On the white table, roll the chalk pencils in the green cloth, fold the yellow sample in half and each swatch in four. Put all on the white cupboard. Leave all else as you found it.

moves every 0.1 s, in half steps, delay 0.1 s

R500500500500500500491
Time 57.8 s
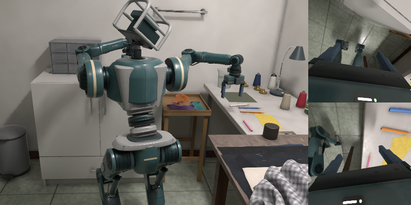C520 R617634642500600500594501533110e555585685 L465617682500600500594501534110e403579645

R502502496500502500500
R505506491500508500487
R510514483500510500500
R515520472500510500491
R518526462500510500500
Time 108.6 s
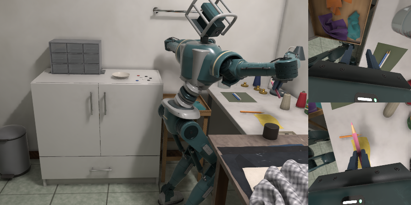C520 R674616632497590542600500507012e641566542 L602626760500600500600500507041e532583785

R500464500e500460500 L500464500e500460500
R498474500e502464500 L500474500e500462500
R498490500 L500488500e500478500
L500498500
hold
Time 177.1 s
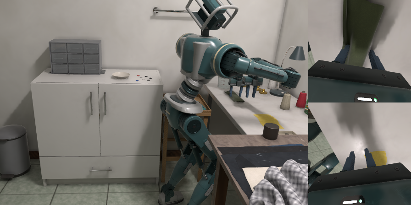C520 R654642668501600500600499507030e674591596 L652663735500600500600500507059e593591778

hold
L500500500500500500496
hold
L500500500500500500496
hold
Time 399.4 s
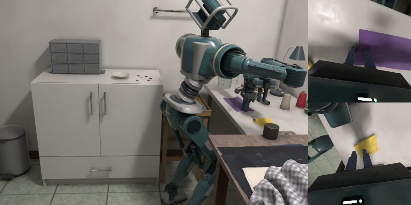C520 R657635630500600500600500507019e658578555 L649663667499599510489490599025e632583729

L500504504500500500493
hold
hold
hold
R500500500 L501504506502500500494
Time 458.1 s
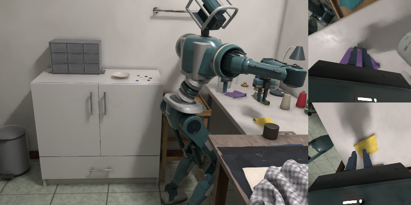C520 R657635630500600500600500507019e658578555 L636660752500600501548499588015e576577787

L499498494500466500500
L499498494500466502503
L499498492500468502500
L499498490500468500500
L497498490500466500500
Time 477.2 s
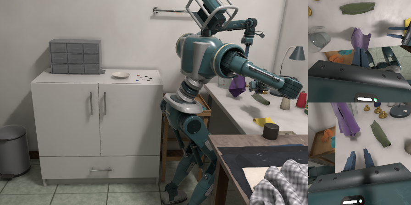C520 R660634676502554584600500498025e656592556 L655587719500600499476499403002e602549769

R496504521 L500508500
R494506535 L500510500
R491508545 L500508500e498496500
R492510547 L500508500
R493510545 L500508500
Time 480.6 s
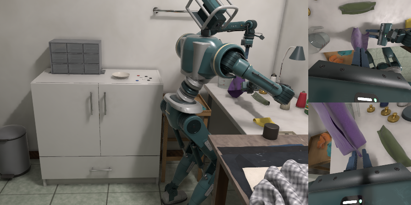C520 R658643707502554584600500498017e665609586 L655590719500600499476499403002e602549770

R500500500500500500496
R500500500
R498500500
hold
hold
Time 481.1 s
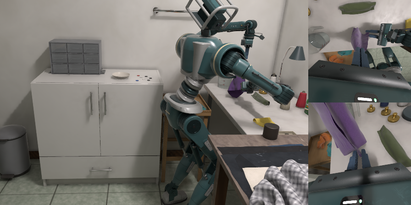C520 R658644707502554584600500498013e665610586 L655590719500600499476499403002e602549770

hold
R500500500500500500495
hold
R500500500500500500497
hold
R500500500500500500497
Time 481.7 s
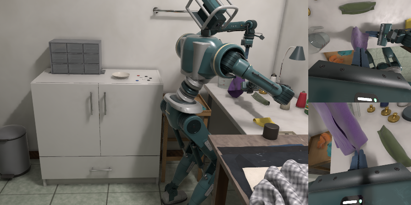C520 R658643707502554584600500498002e665610586 L655590719500600499476499403002e602549770

hold
hold
hold
hold
hold
R499498492494498501500 L498500500500498500500
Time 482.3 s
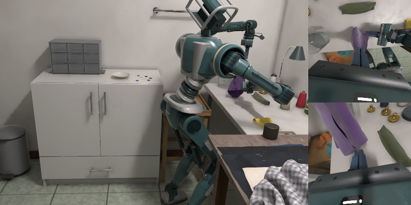C520 R658643707502554584600500498002e665610586 L655590719500600499476499403002e602549770

R498494482486498500500 L498502502500494500500
R499486472482498498500 L496502502500492500500
R500478464480498500500 L496502502500494500500
R497472456480498500500 L494500503500494500500
R497470454482496500500 L494502503500494500500
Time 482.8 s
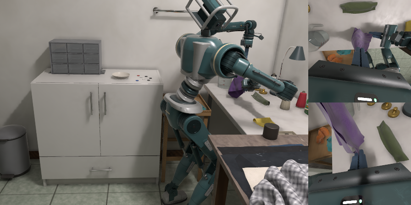C520 R657640701500563577600500500002e668603585 L654591719500600499481499402002e601550770

R497468456482496500500 L494502503500494500500
R497466458480498500500 L494502503500492500500
R496466462478498499500 L494502503500492500500
R496468464476498499500 L494504503500494500500
R494466464476498499500 L492506503500494500500
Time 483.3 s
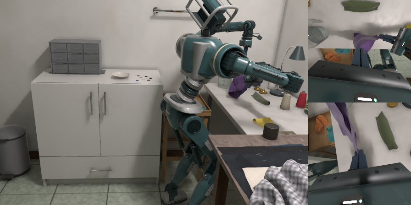C520 R656631689499577564600500502002e670591580 L653591720500600500488500401002e600550771

R494464464476498499500 L492506503500494500500
R492462467474498499500 L492506503500494500500
R492460467474496499500 L492506503500492500500
R492458471476496499500 L492506503500492500500
R493458473476498499500e509452523 L492504501500494500500
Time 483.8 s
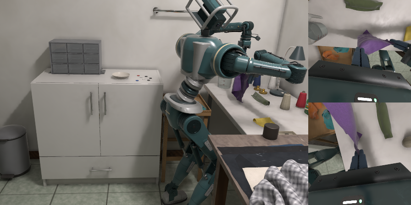C520 R654621679499590544600499504002e673580583 L651593721500600500494500400002e598550773

R491456475476498499500e505448528 L492504501500494502500
R491452479476498499500 L490504501500492502500
R491446479478500499500 L490504501500492500500
R491442479478500499500 L490502501500494500500
R492446481476498499500 L490502501500494500500
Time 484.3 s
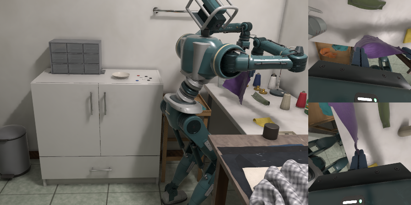C520 R652608673499597523600500506002e674567590 L648594721500600500501500400002e597551774

R492450485476498499500 L490502501500494500500
R494462487478498499500 L492502501500494500500
R497476488480500498500 L496502498500492500500
R499490494488500497500
R500498498496500498500 L500500500
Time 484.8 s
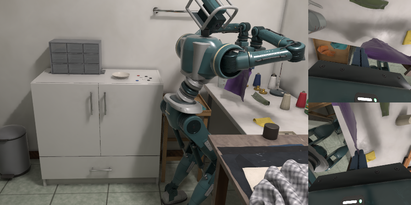C520 R650596668500600502600500507002e674556598 L646595721500600500507500400002e595551775

hold
hold
hold
hold
hold
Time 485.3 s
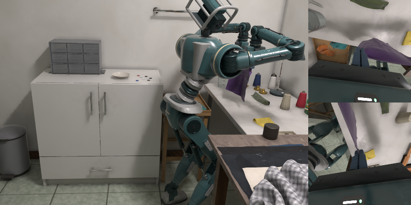C520 R650596668500600500600500507002e674556599 L646595721500600500507500400002e595551775

hold
hold
hold
hold
hold
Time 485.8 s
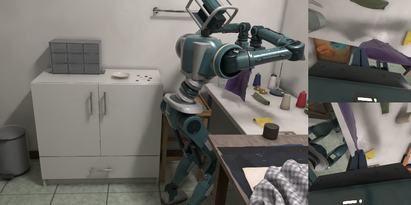C520 R650596668500600500600500507002e674556599 L646595721500600500507500400002e595551775

hold
hold
hold
R492502501 L492504501500504500500
R484506500 L484508500500510500500
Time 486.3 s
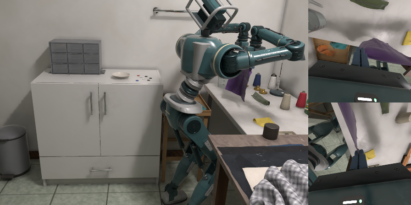C520 R650596668500600500600500507002e674556599 L646595721500600500507500400002e595551775

R473512497 L472512499500512500500e483500510
R465516496 L464516498500512500500
R461520495 L462520499500512500500
R463524496 L462526499500512500500
R471526497 L470528500500510500500
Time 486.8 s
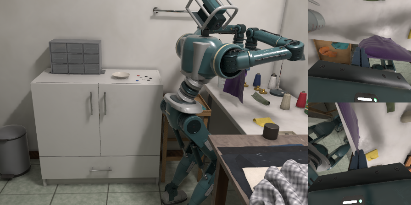C520 R642600668501600500600499507002e674556601 L638599721500600500497500400002e591552778

R480528498 L480528498500510502500
R492532499498500504500 L490534499500506504500
R500538500499500506500 L500538500499502506500
R506542499501500506500 L506542501499500506500
R510542499501500506500 L508542501501500506500
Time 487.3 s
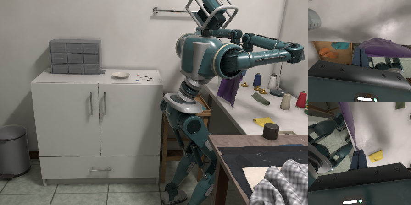C520 R638608667498600499600502507002e675561603 L634607721498600499490499400002e589557780

R514538500499500508500e504524483 L514538500501500508500
R522534501499500510500 L523534503499500510500
R530530502499500510500 L531532504499500510500
R537528504499500510500 L537530504499500510500e530508484
R541528503499500510500 L539528503499502510500
